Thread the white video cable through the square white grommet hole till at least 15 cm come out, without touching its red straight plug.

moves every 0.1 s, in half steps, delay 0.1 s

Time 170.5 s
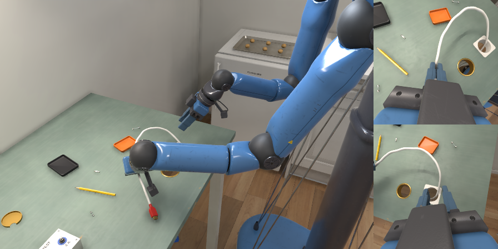C535 R495665492442582503505500600034e602639515 L460674440481578560596503527006e551630409

R503480522500500487500 L531510486488534499500
L532508484487534498500
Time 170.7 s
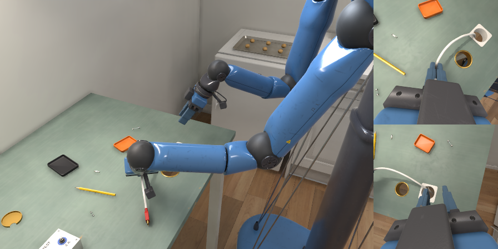C535 R495662495448585502505500600034e599639514 L463676438490581558599503514006e550629409

L533512482486536499500
L532514484487536500500
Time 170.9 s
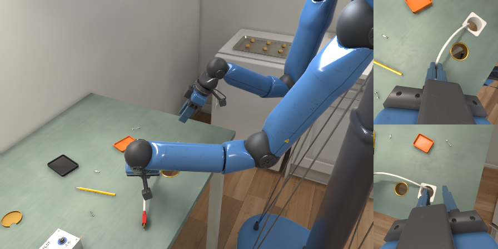C535 R495661496449586502505500600034e598639514 L467677436498584555600503500006e548629409

L529522484488534499500
L529534484488534499500
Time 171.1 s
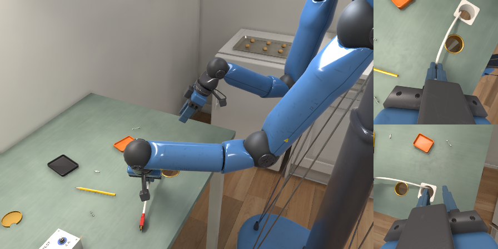C535 R495661496449586502505500600034e598639514 L470679435505586550599503486006e547628409

L526538485488530499500
L521534488491522498500
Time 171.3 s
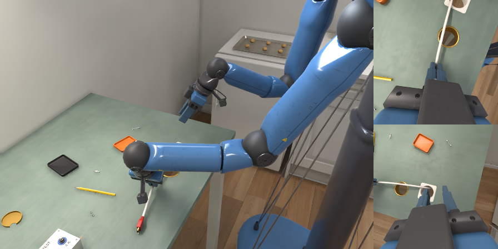C535 R495661496449586503505500600034e598639514 L473683433511588545596501473006e547628409

L513522492496514499500
hold
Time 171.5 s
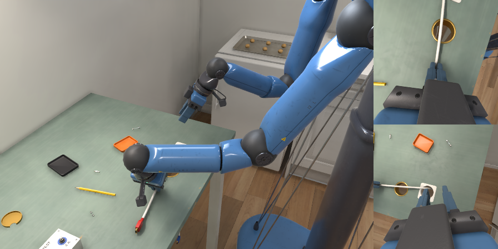C535 R495661496449586503505500600034e598639514 L475687432515589542594500466006e546628410

L501500498499500502500
hold
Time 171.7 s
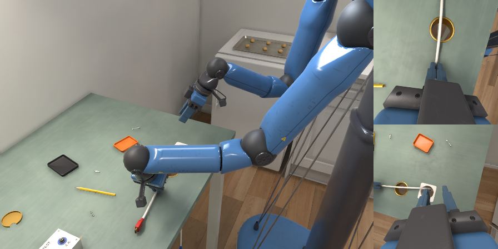C535 R495661496449586503505500600034e598639514 L475687432516590541594500465006e546628410

hold
hold
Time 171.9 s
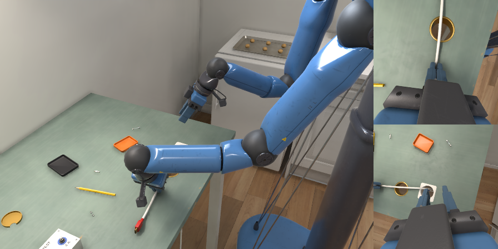C535 R495661496449586503505500600034e598639514 L476687432515590541594500465006e546628410

hold
hold
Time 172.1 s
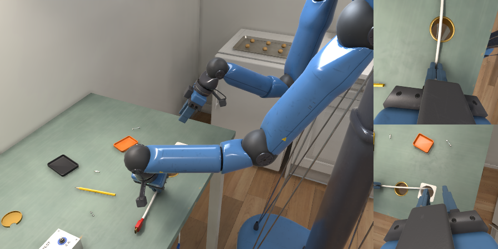C535 R495661496449586503505500600034e598639514 L476687432515590541594500465006e546628410

R500500500 L501498498
hold
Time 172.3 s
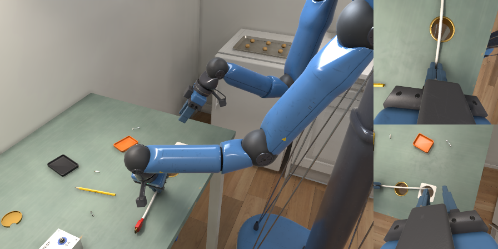C535 R495661496449586503505500600034e598639514 L476687431515590541594500465006e546628410

hold
hold
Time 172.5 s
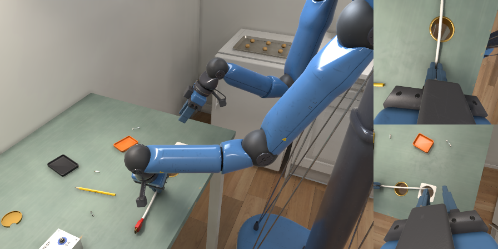C535 R495662496449586503505500600034e598639514 L476687431515590541594500465006e547628410

hold
hold
